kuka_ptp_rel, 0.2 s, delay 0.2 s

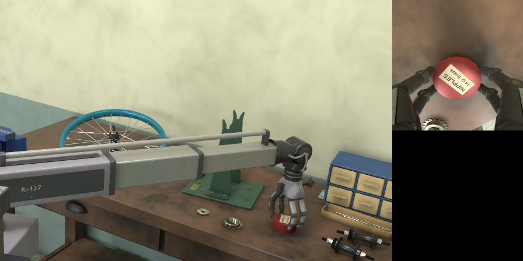R joints 55 233 238 0 -90 90, 590 -783 32, 0 0 -100, -82 -57 0, 73, tips 19 -46 146, 18 43 146, -18 43 146, -18 -45 146. Torso joints 828. Camera -943 -600 831, 94 9 -33, 12 -99 10

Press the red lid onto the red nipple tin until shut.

GRIP(57.8)
SET_middle({middle_x 0.0, middle_y -1.0, middle_z 0.0})
SET_torso({t1 2.7})
